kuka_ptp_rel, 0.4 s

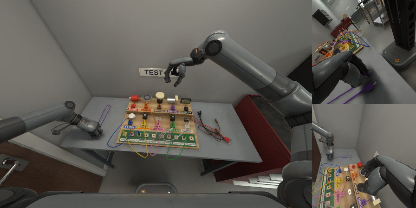R joints 55 62 -34 113 97 -70 19, 542 -78 334, -25 24 -94, 70 72 0, 29, tips 17 24 124, 26 69 125, 6 69 124, -13 40 67. L joints 26 85 -52 96 126 -61 -96, 421 381 17, -1 0 -100, 7 100 0, 7, tips 17 -35 124, 25 -59 125, 6 -57 125, -13 -41 59. Torso joints 749. Base. Head 0 49. Camera 128 0 642, 66 0 -75, 0 -100 0

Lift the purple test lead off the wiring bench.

R: GRIP(36.7)
L: PTP_REL {A1 1.84, A2 -0.01, A3 0.36, A4 -0.75, A5 0.36, A6 -3.16, A7 3.52}
L: GRIP(0.0)
